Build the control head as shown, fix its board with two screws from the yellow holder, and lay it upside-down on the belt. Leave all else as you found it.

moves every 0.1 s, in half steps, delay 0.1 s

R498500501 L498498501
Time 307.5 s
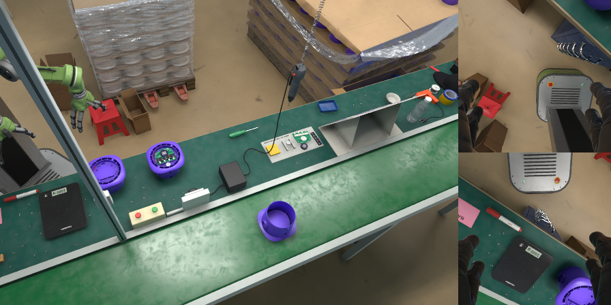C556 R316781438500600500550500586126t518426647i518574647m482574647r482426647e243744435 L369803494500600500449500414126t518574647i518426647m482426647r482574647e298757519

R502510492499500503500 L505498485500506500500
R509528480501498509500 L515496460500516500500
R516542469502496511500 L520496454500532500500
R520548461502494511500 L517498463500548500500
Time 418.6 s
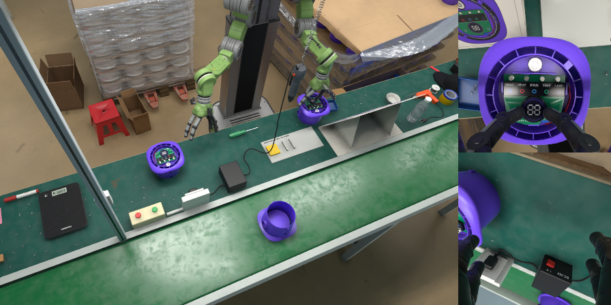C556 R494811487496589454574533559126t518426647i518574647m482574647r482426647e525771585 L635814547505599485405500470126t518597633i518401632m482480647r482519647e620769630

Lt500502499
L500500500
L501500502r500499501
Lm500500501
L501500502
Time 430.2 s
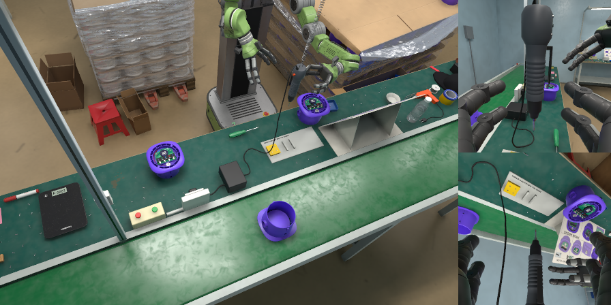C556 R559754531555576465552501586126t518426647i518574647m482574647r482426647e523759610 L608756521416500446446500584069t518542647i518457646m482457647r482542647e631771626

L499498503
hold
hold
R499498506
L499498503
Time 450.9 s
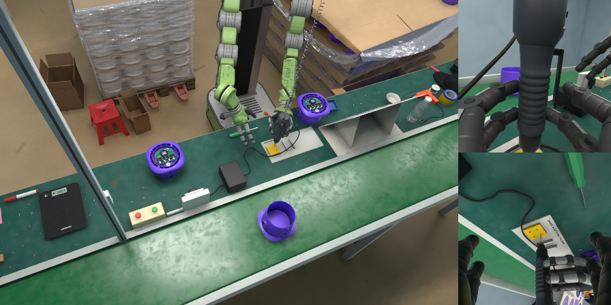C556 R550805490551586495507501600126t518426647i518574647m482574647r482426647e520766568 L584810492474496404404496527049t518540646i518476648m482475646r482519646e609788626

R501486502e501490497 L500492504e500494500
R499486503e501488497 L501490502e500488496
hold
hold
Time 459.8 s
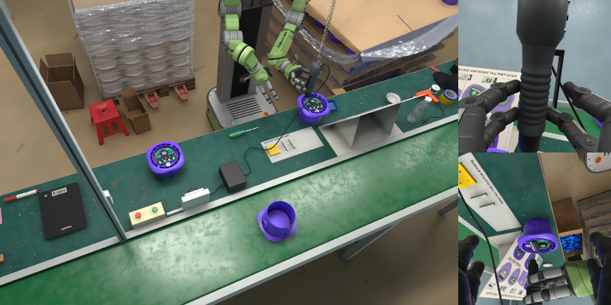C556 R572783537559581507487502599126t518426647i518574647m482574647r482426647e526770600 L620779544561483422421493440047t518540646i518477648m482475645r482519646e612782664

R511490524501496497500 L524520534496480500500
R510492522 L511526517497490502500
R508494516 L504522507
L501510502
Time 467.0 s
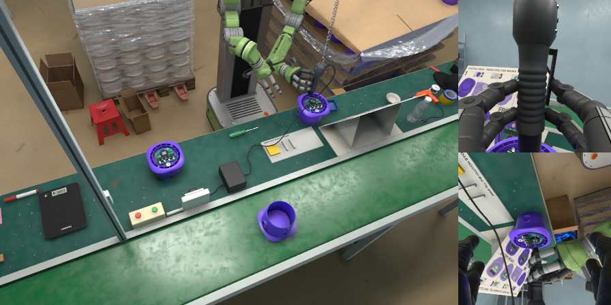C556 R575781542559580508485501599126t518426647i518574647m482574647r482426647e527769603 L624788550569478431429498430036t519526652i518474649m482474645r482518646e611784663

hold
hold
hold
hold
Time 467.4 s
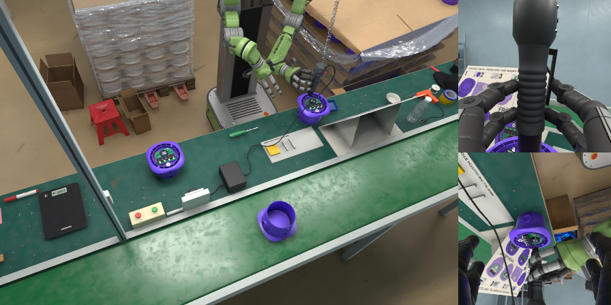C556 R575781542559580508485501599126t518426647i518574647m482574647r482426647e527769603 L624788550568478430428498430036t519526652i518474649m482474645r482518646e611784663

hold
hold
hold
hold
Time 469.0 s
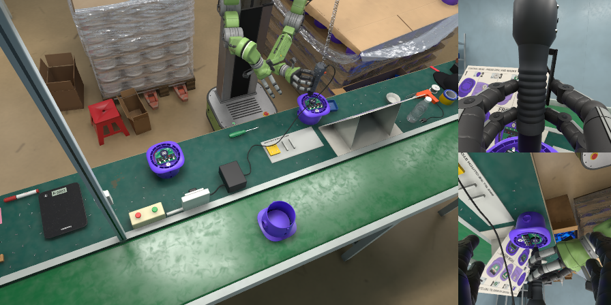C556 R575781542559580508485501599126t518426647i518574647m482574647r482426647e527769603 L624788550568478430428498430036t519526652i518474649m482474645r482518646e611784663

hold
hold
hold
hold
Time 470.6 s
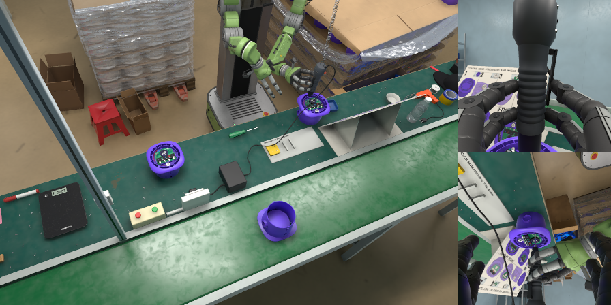C556 R575781542559580508485501599126t518426647i518574647m482574647r482426647e527769603 L624788550568478430428498430036t519526652i518474649m482474645r482518646e611784663

hold
hold
hold
hold
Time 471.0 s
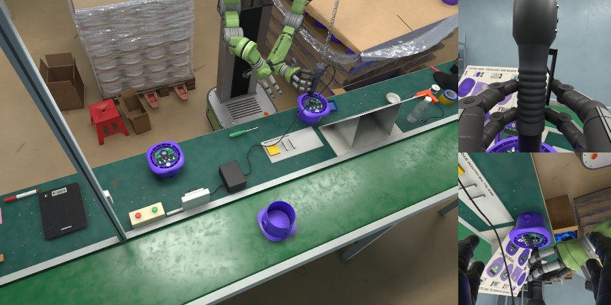C556 R575781542559580508485501599126t518426647i518574647m482574647r482426647e527769603 L624788550568478430428498430036t519526652i518474649m482474645r482518646e611784663

hold
hold
hold
hold
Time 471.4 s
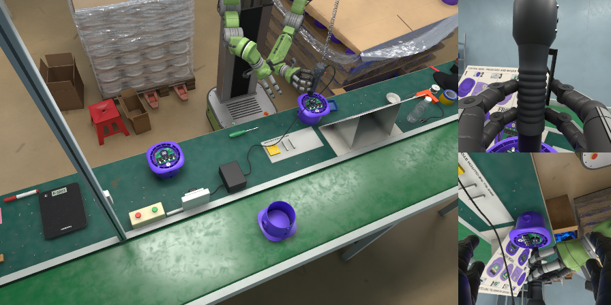C556 R575781542559580508485501599126t518426647i518574647m482574647r482426647e527769603 L624788550568478430428498430036t519526652i518474649m482474645r482518646e611784663

hold
hold
hold
hold
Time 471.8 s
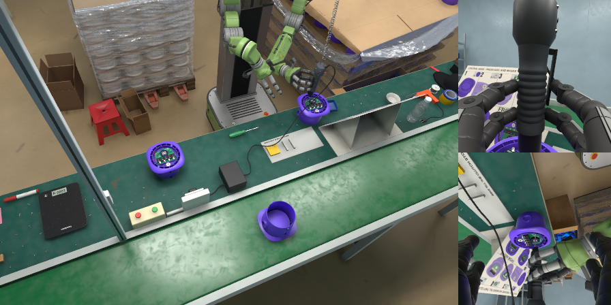C556 R575781542559580508485501599126t518426647i518574647m482574647r482426647e527769603 L624788550568478430428498430036t519526652i518474649m482474645r482518646e611784663

hold
hold
hold
hold
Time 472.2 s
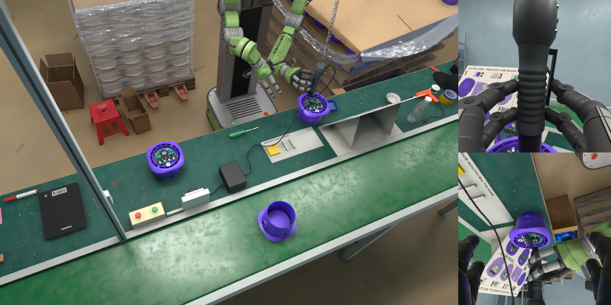C556 R575781542559580508485501599126t518426647i518574647m482574647r482426647e527769603 L624788550568478430428498430036t519526652i518474649m482474645r482518646e611784663

hold
hold
hold
hold
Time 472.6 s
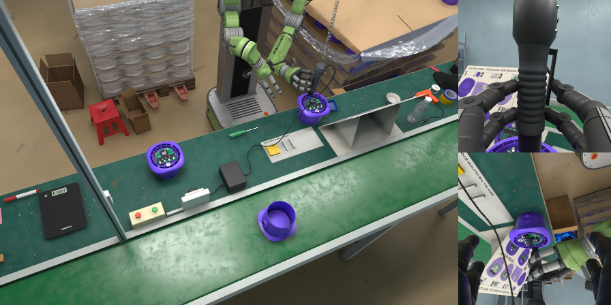C556 R575781542559580508485501599126t518426647i518574647m482574647r482426647e527769603 L624788550568478430428498430036t519526652i518474649m482474645r482518646e611784663

hold
hold
hold
hold
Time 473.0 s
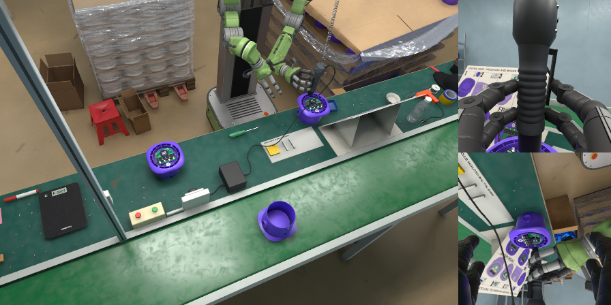C556 R575781542559580508485501599126t518426647i518574647m482574647r482426647e527769603 L624788550568478430428498430036t519526652i518474649m482474645r482518646e611784663

hold
R499500503e500498500 L499502503e500504500
R499502503 L499504503
L502502503
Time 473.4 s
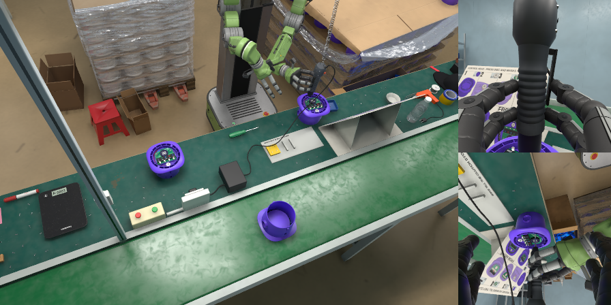C556 R574781542560580508485501599126t518426647i518574647m482574647r482426647e527769603 L624788550568478430428498430036t519525652i518474649m482474645r482518646e611785663

hold
hold
hold
hold
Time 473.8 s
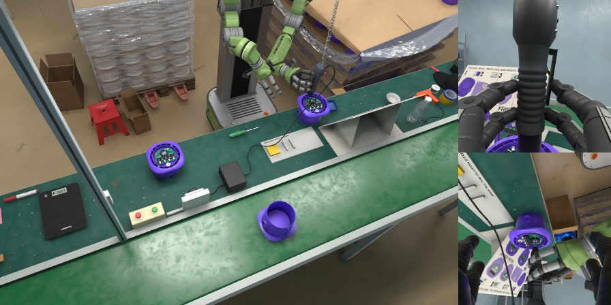C556 R574781542560580508485501599126t518426647i518574647m482574647r482426647e527769603 L624788550568478430428498430036t519525652i518474649m482474645r482518646e611785663

hold
hold
hold
hold
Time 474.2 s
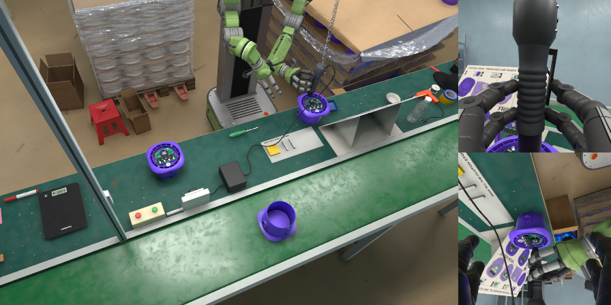C556 R574781542559580508485501599126t518426647i518574647m482574647r482426647e527769603 L624788550568478430428498430036t519525652i518474649m482474645r482518646e611785663

hold
hold
hold
R502500503e501500497 Le500502500
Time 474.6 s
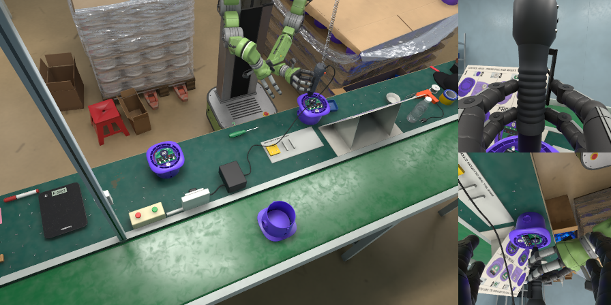C556 R574781542559580508485501599126t518426647i518574647m482574647r482426647e527769603 L624788550568478430428498430036t519525652i518474649m482474645r482518646e611785663

L501502502
R501500502e501502497 Le500502500
hold
hold
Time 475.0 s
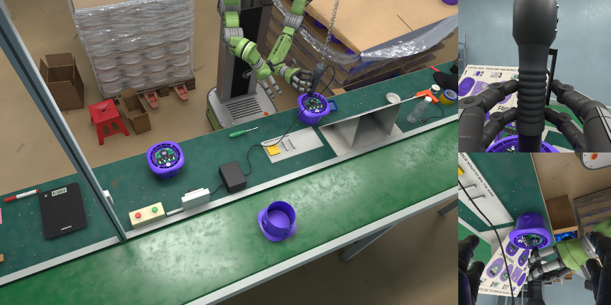C556 R575782542559580508485501599126t518426647i518574647m482574647r482426647e527770603 L624789550568478430428498430036t519525652i518474649m482474645r482518646e611785663

hold
L500500504
hold
hold
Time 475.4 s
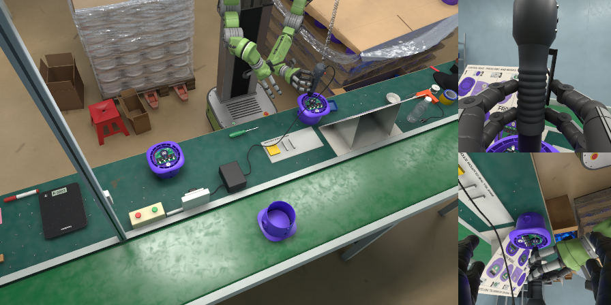C556 R575782542559580508485501599126t518426647i518574647m482574647r482426647e527770603 L624789550568478430428498430036t519525652i518474649m482474645r482518646e611785663

R502500503e500500500 Le500502500
R502502503 L502502503
Re501502497 Le500502500
hold
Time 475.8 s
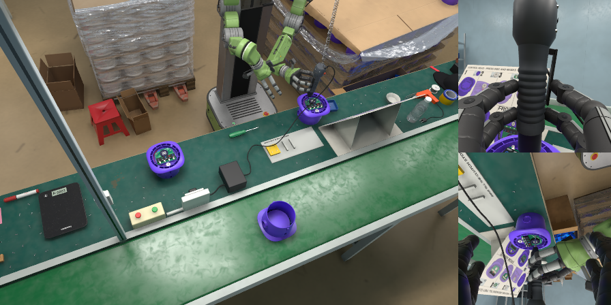C556 R575782542559580508485501599126t518426647i518574647m482574647r482426647e527770603 L624789550568478430428498430036t519525652i518474649m482474645r482518646e611786663

hold
hold
hold
hold
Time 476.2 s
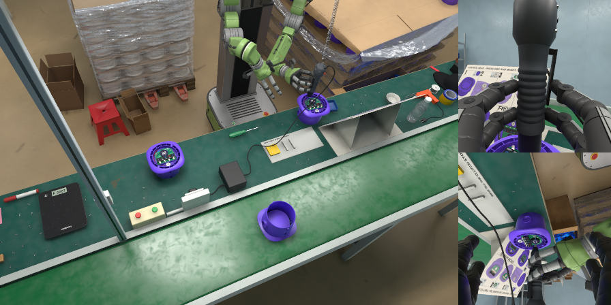C556 R575782542559580508485501599126t518426647i518574647m482574647r482426647e527770603 L624789550568478430428498430036t519525652i518474649m482474645r482518646e611786663

hold
hold
hold
hold
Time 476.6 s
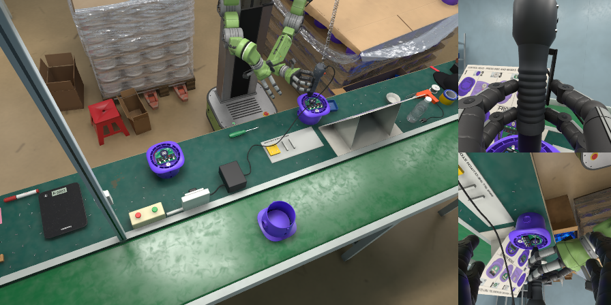C556 R575782542559580508485501599126t518426647i518574647m482574647r482426647e527770603 L624789550568478430428498430036t519525652i518474649m482474645r482518646e611786663

hold
hold
hold
hold
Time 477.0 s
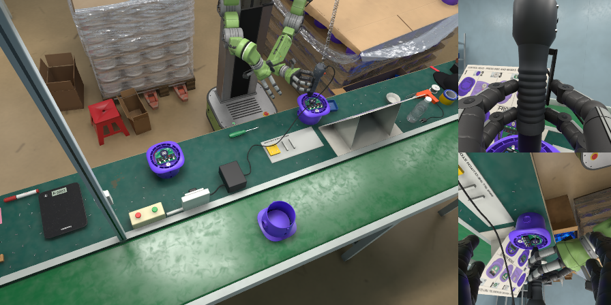C556 R575782542559580508485501599126t518426647i518574647m482574647r482426647e527770603 L624789550568478430428498430036t519525652i518474649m482474645r482518646e611786663

hold
hold
hold
hold
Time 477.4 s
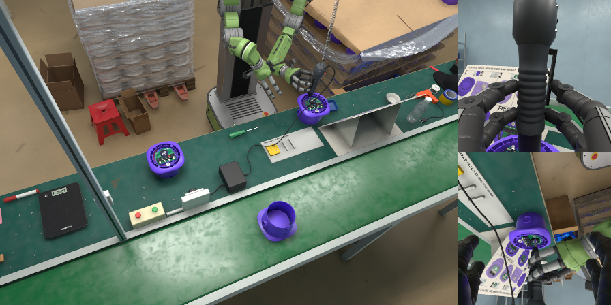C556 R575782542559580508485501599126t518426647i518574647m482574647r482426647e527770603 L624789550568478430428498430036t519525652i518474649m482474645r482518646e611786663

hold
hold
hold
hold
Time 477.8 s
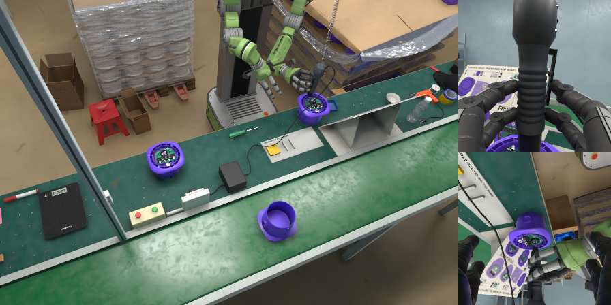C556 R575782542559580508485501599126t518426647i518574647m482574647r482426647e527770603 L624789550568478430428498430036t519525652i518474649m482474645r482518646e611786663

hold
hold
hold
hold
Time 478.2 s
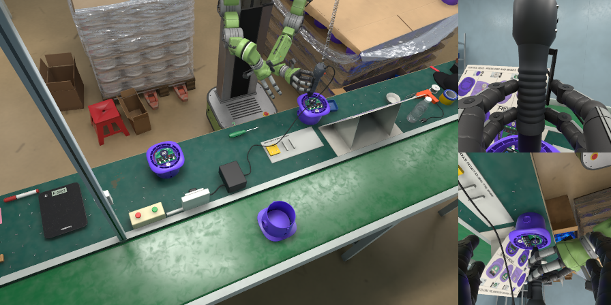C556 R575782542559580508485501599126t518426647i518574647m482574647r482426647e527770603 L624789550568478430428498430036t519525652i518474649m482474645r482518646e611786663

hold
hold
hold
R499500503
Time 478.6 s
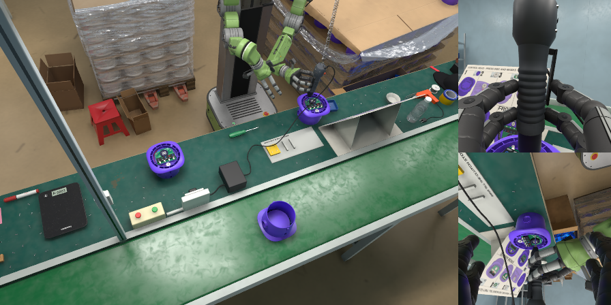C556 R575782542559580508485501599126t518426647i518574647m482574647r482426647e527770603 L624789550568478430428498430036t519525652i518474649m482474645r482518646e611786663

R499502503 L502504503
hold
hold
hold
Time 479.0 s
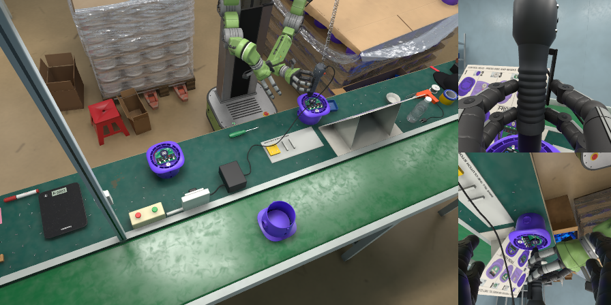C556 R574782542559580508485501599126t518426647i518574647m482574647r482426647e527771603 L624789550568478430428498430036t519525652i518474649m482474645r482518646e611786663

hold
hold
hold
hold
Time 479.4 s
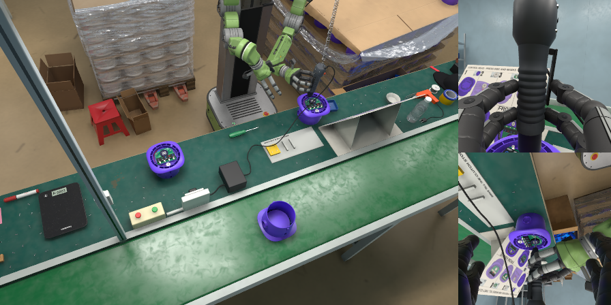C556 R575782542559580508485501599126t518426647i518574647m482574647r482426647e527771603 L624789550568478430428498430036t519525652i518474649m482474645r482518646e611786663

hold
hold
hold
hold
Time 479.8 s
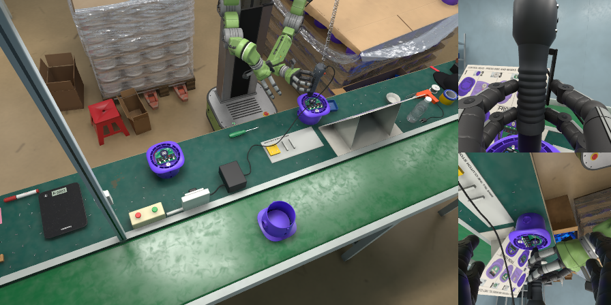C556 R575782542559580508485501599126t518426647i518574647m482574647r482426647e527771603 L624789550568478430428498430036t519525652i518474649m482474645r482518646e611786663

hold
hold
hold
hold
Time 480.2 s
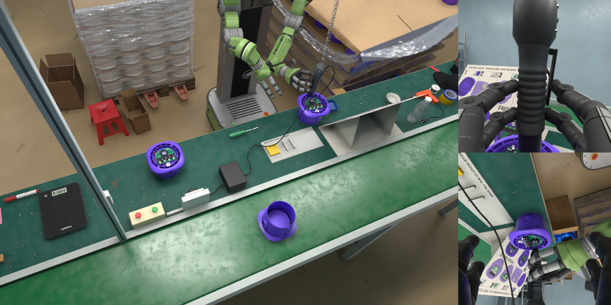C556 R574782542559580508485501599126t518426647i518574647m482574647r482426647e527771603 L624789550568478430428498430036t519525652i518474649m482474645r482518646e611786663

hold
hold
hold
hold
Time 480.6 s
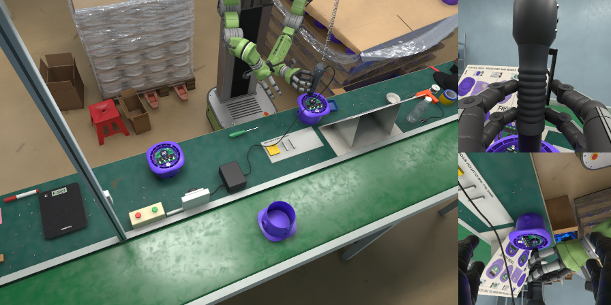C556 R575782542559580508485501599126t518426647i518574647m482574647r482426647e527771603 L624789550568478430428498430036t519525652i518474649m482474645r482518646e611786663

hold
hold
L499504503
L499506503
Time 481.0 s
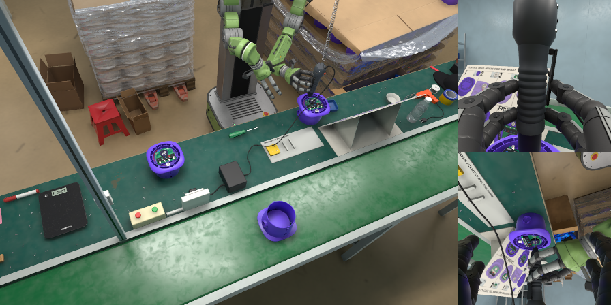C556 R575782542559580508485501599126t518426647i518574647m482574647r482426647e527771603 L624789550568478430428498430036t519525652i518474649m482474645r482518646e611786663

hold
hold
hold
hold
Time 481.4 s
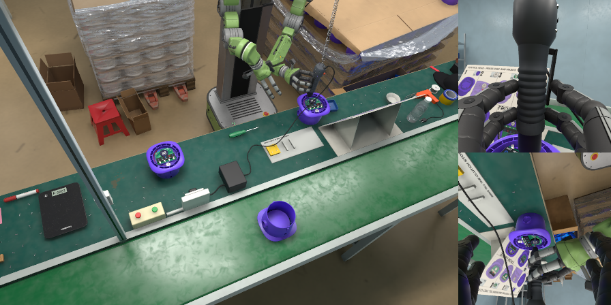C556 R574782542559580508485501599126t518426647i518574647m482574647r482426647e527771603 L624789550568477430428498430036t519525652i518474649m482474645r482518646e611786662

hold
hold
hold
hold
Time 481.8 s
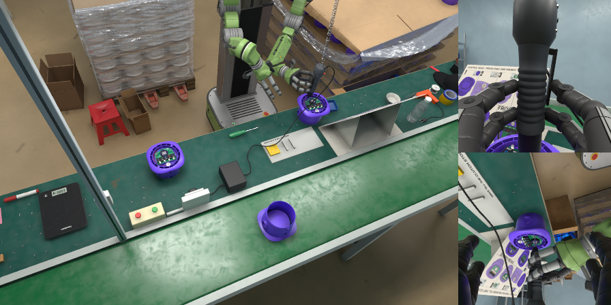C556 R574782542559580508485501599126t518426647i518574647m482574647r482426647e527771603 L624789550568477430428498430036t519525652i518474649m482474645r482518646e611786662

hold
hold
hold
hold
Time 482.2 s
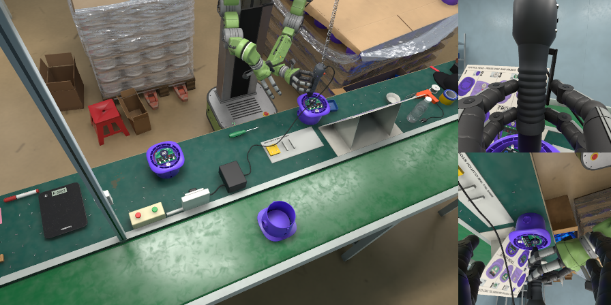C556 R574782542559580508485501599126t518426647i518574647m482574647r482426647e527771603 L624789550568477430428498430036t519525652i518474649m482474645r482518646e611786662

hold
hold
hold
hold
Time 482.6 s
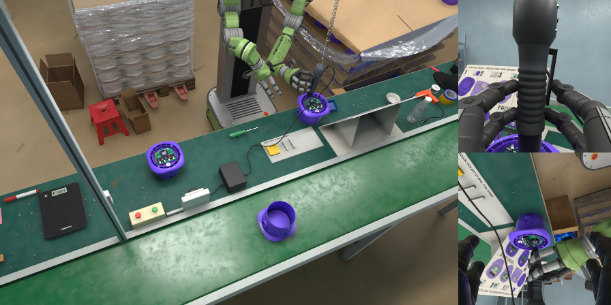C556 R574782542559580508485501599126t518426647i518574647m482574647r482426647e527771603 L624789550568477430428498430036t519525652i518474649m482474645r482518646e611786662

hold
hold
hold
L503504505
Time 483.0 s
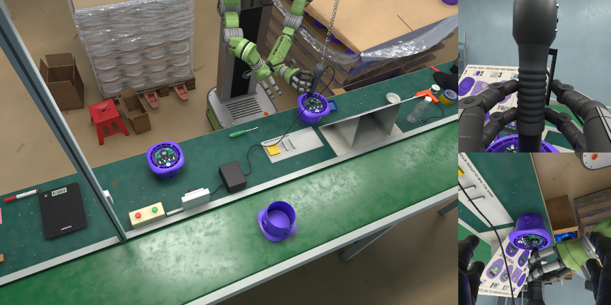C556 R574782542559580508485501599126t518426647i518574647m482574647r482426647e527771603 L624789550568477430428498430036t519525652i518474649m482474645r482518646e611786662

L503502505
hold
hold
hold
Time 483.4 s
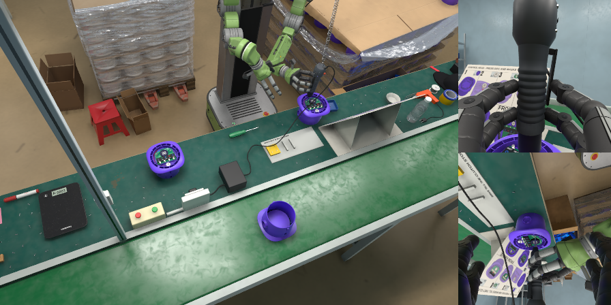C556 R575782542559580508485501599126t518426647i518574647m482574647r482426647e527771603 L624789550568478430428498430036t519525652i518474649m482474645r482518646e611786663

hold
hold
hold
hold
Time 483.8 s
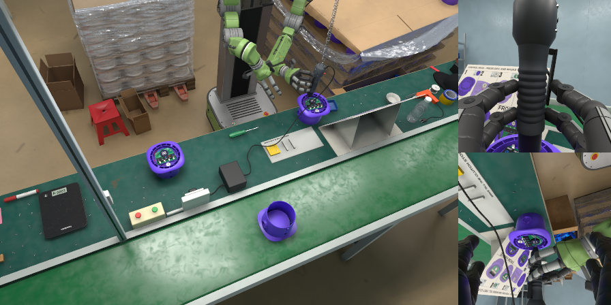C556 R574782542559580508485501599126t518426647i518574647m482574647r482426647e527771603 L624789550568478430428498430036t519525652i518474649m482474645r482518646e611786663

hold
hold
hold
hold
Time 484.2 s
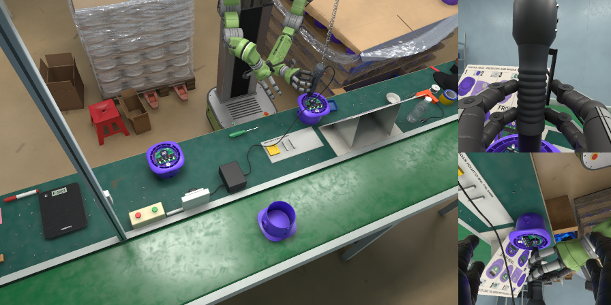C556 R575782542559580508485501599126t518426647i518574647m482574647r482426647e527771603 L624789550568478430428498430036t519525652i518474649m482474645r482518646e611786663

hold
hold
hold
hold
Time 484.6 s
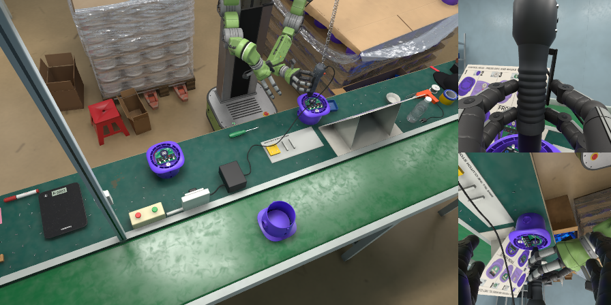C556 R575782542559580508485501599126t518426647i518574647m482574647r482426647e527771603 L624789550568478430428498430036t519525652i518474649m482474645r482518646e611786663

hold
hold
hold
hold
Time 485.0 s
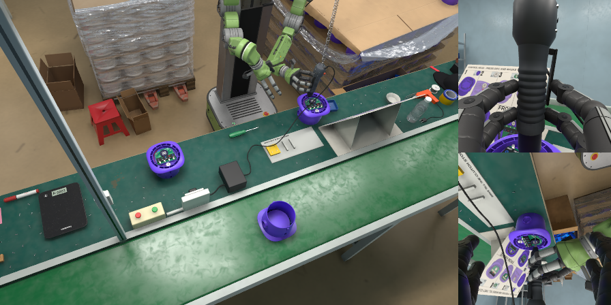C556 R575782542559580508485501599126t518426647i518574647m482574647r482426647e527771603 L624789550568478430428498430036t519525652i518474649m482474645r482518646e611786663

hold
R501500502 L502504503
R501502502e502502499 Le501506502
L502506503
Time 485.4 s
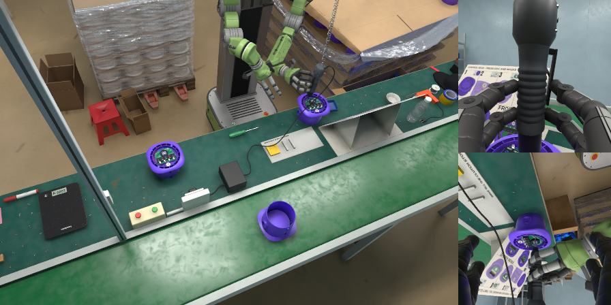C556 R574783542559580508485501599126t518426647i518574647m482574647r482426647e527771603 L624789550568478430428498430036t519525652i518474649m482474645r482518646e611786663

R502500503
hold
hold
hold
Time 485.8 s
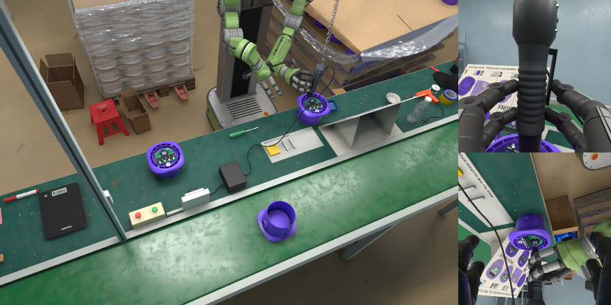C556 R575783542559580508485501599126t518426647i518574647m482574647r482426647e527771603 L624790550568478430428498430036t519525652i518474649m482474645r482518646e611786663

hold
hold
hold
hold
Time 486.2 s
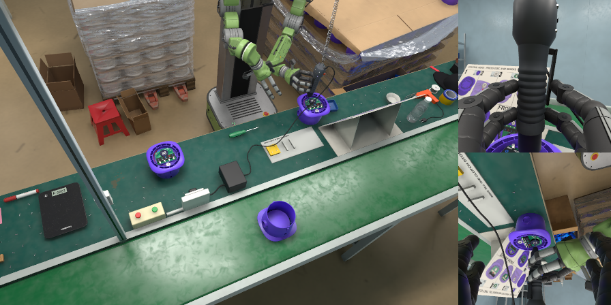C556 R575783542559580508485501599126t518426647i518574647m482574647r482426647e527771603 L624790550568478430428498430036t519525652i518474649m482474645r482518646e611786663

hold
hold
hold
hold
